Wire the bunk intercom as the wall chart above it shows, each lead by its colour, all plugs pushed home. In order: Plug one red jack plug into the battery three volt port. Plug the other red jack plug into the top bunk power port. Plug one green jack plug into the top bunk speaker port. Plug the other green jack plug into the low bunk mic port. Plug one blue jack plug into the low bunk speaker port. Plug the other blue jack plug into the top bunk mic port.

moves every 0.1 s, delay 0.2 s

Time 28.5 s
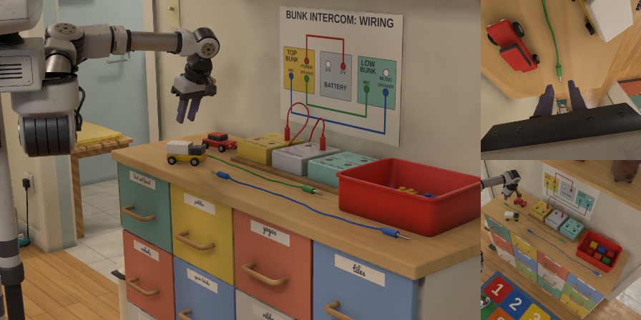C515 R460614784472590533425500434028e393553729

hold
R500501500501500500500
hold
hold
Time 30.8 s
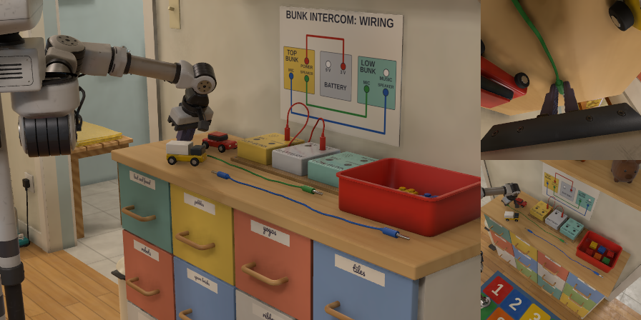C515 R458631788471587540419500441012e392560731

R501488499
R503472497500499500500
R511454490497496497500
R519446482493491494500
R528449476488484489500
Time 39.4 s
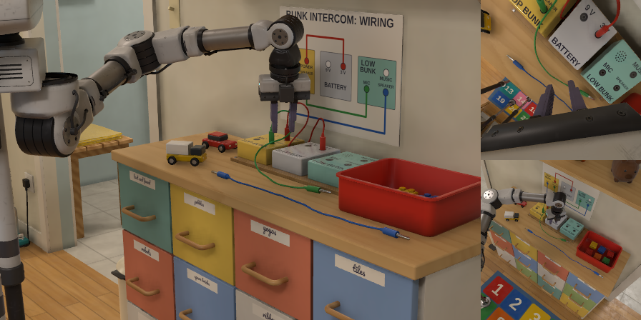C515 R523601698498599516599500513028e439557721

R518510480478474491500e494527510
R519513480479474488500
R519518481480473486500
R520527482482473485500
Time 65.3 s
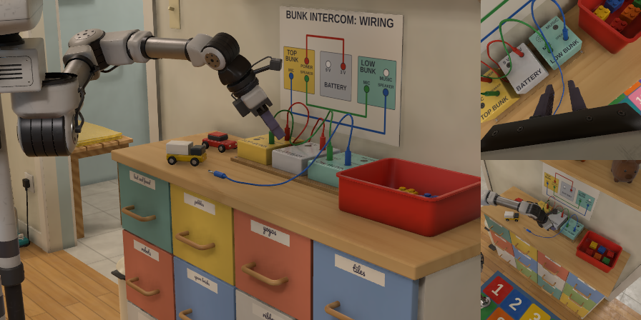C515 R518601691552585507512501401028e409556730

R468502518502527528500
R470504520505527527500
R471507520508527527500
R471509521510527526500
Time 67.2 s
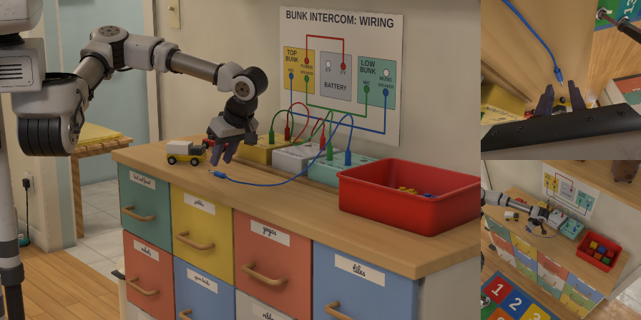C515 R485623715469587538421500438028e421554727

R499519502
R499517501
R500513500
R500508500
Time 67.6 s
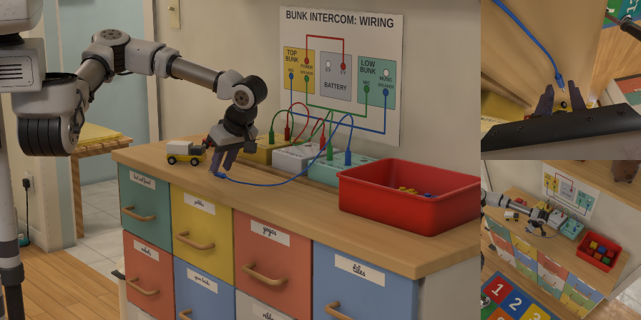C515 R485629715469587539421500439028e421557728

R500504500
hold
hold
R500501500500500500472
hold
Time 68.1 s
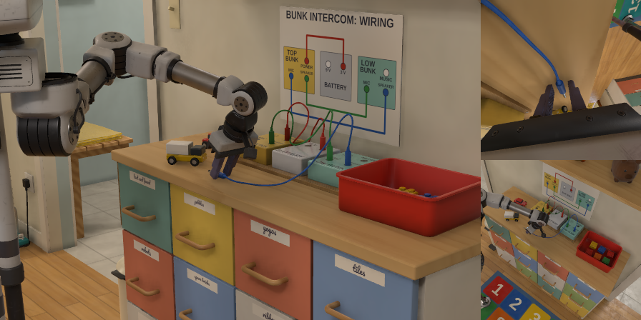C515 R485631715470587540421500439028e422558728

hold
hold
hold
hold
hold
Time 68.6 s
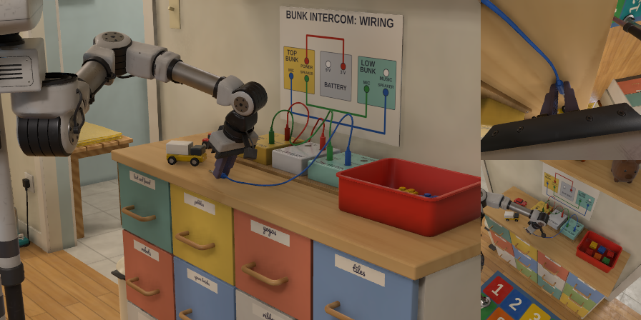C515 R485631715470587540421501439013e422558728

hold
R500488501
R500473503499499500500e494490498
R503454508497495497500e487484497
R506445513493490494500
R509448517488484488500
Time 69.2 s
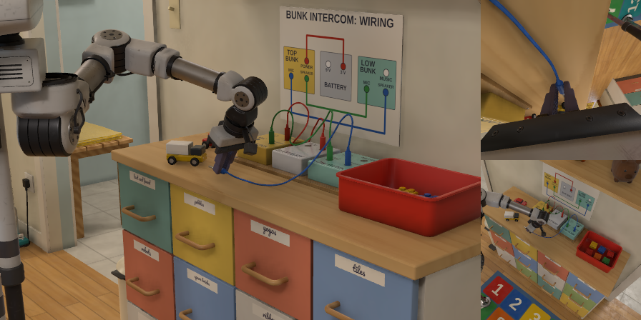C515 R485627716470587539421500439013e421556728

R510458519485478484500
R510470520485475480500
R510477519486474478500
R509483518488475477500
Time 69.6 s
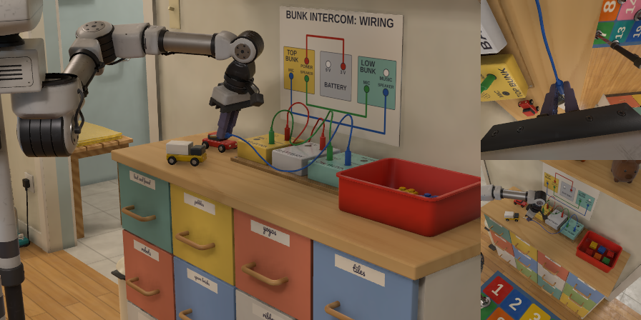C515 R488607722477595520435500424013e412552728

R510486518490475476500
R511489517492474475500
R511491518494474474500
R511493518497475474500
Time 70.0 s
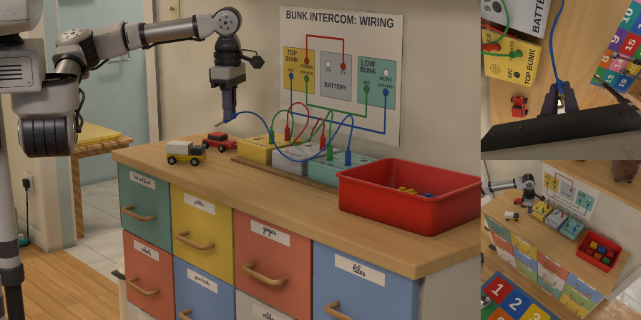C515 R492599729505600499466500406013e400557730

R511495518499475474500
R511497518502474474500
R512499520504474474500e469520497
R513502521507474475500
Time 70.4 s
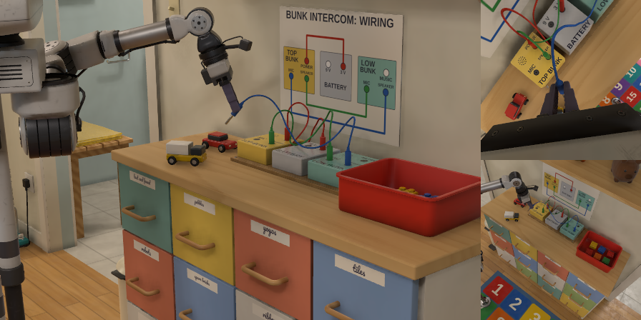C515 R497596737540592501502500400013e385564731

R513505522509474476500
R515510523511474476500e492519500
R516514524512476478500e504532505
R517520521510483484500e512536507
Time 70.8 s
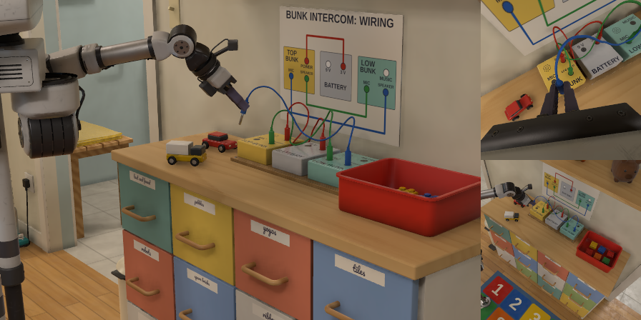C515 R502596744563574523534500406013e374570730

R514522516506490492500
R508517510
hold
R500501501501500500500
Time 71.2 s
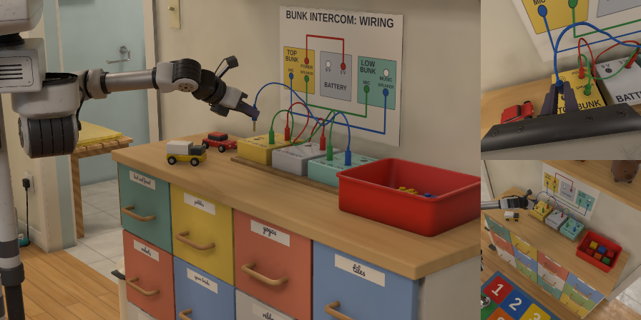C515 R508603753570551551559499419013e377582732

hold
hold
hold
hold
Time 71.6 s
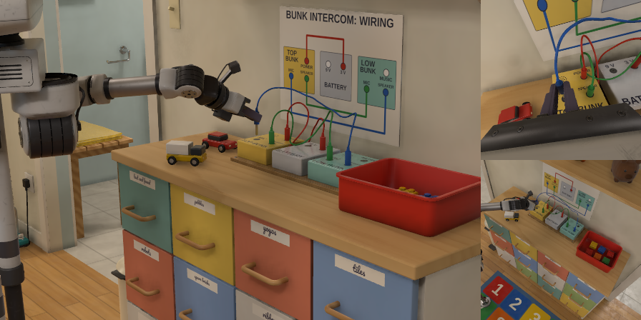C515 R509605754569550552560500420013e378584732

hold
hold
hold
R500502500500500499500
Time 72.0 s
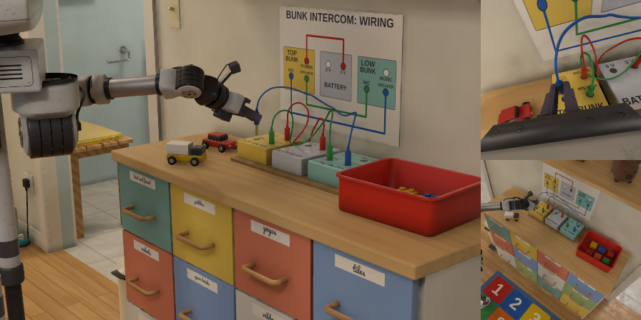C515 R509605754569550552560500420013e378584732

R500503500500500498500
R500505501
R500505501
R500506500
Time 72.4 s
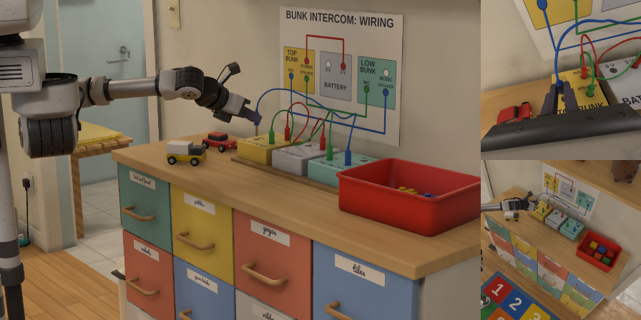C515 R509605754570549552560499420013e378585732

R500506500
R500506500
R500505500
R500504500
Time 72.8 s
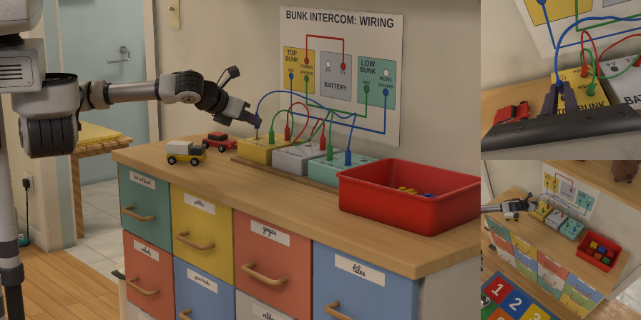C515 R509607754570549552560499420013e378587732

hold
hold
hold
R500505500501500500500
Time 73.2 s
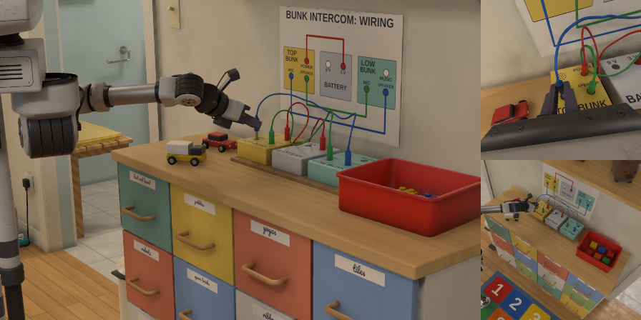C515 R509609754570549552560499420013e377588732

R500510499
R500515500
R500520500e500509499
R500521500
R501524500
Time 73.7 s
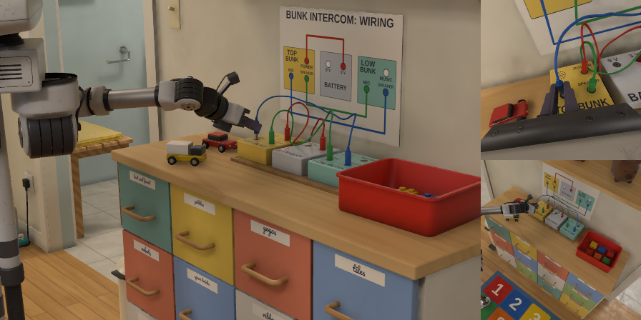C515 R509611754570548553560500420013e377591732

R501520500
R501514500
R500507500
R500500500
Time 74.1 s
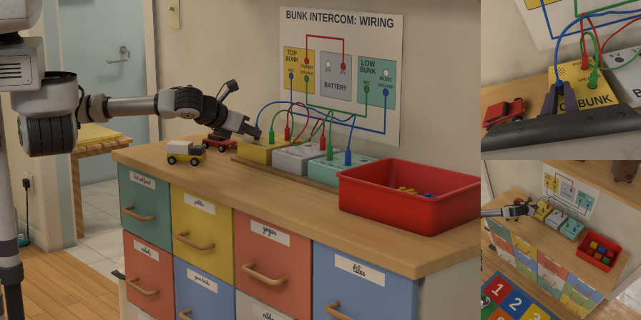C515 R509615754571545553560500420013e377594731

R500499500
hold
R500498499
hold
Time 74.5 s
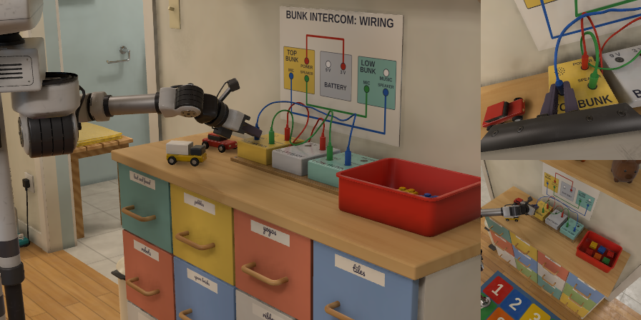C515 R509615754570548552560500420013e377593731

hold
R500498499500500500515
hold
hold
R499500500
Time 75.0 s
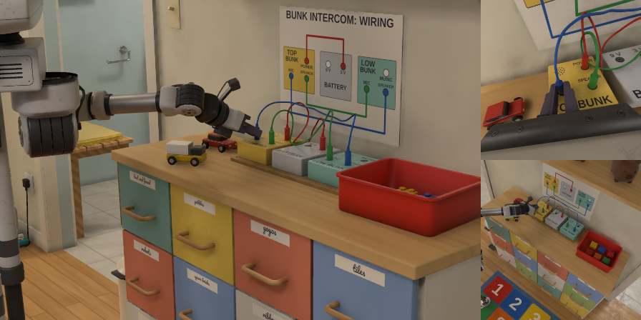C515 R509615754570548553560500420014e377592731

hold
hold
R495499497
R486495490e487493497
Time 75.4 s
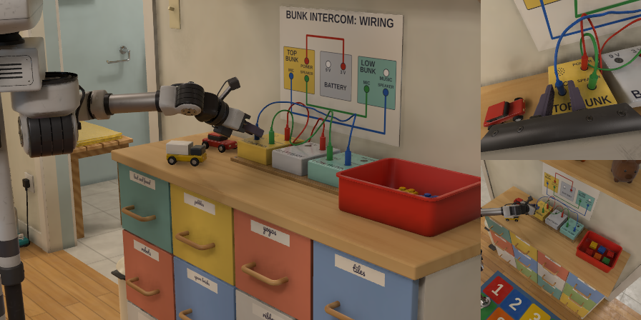C515 R509614754570548552560500420028e377592731

R475488481500500501500e476488494
R465481472499500502500e470483490
R459473468497500505540
R457470467493500508540
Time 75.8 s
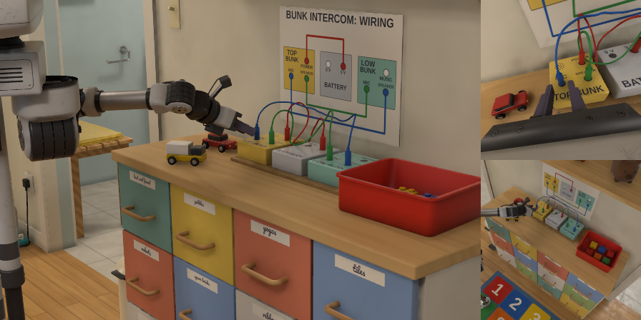C515 R502611749570549552560500420028e372590730

R460467469491500511540
R463462471490500513533
R469462475492500511500
R478467481494501507500e489470487
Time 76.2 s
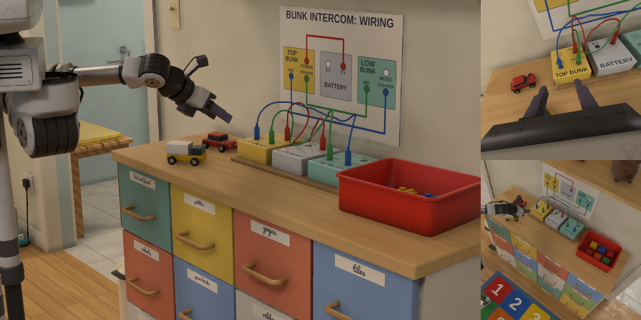C515 R485598736563561548560500420059e360577725

R487478488497501504500
hold
hold
hold
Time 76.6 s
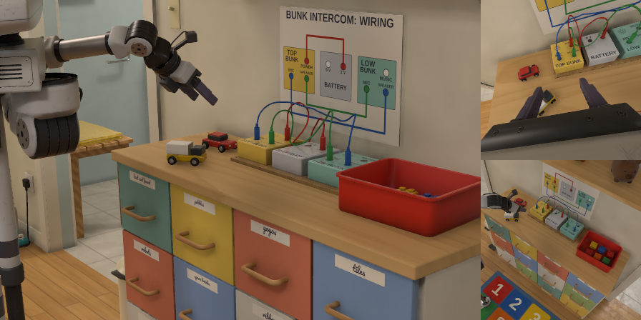C515 R477587730558569543560501420070e355564720

hold
R500499500
hold
hold
hold
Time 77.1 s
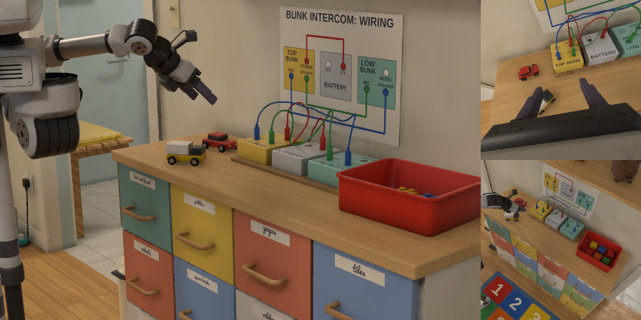C515 R477587730557570543560500420070e355563720

hold
hold
hold
hold
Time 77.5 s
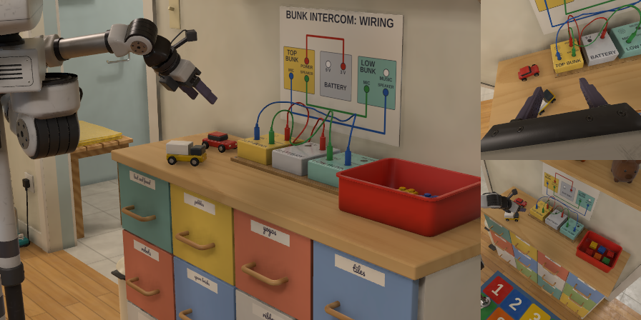C515 R477587730557569543560500420070e355563720

hold
hold
hold
hold
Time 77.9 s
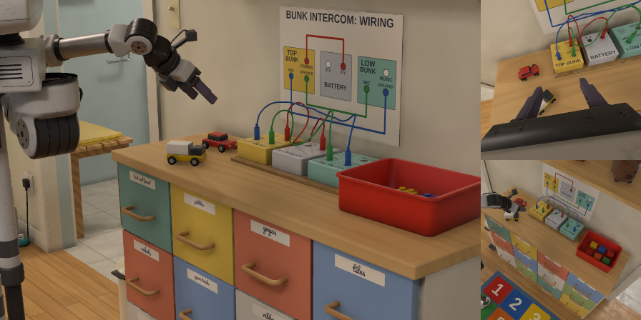C515 R477587730557569543560500420070e355563720

done
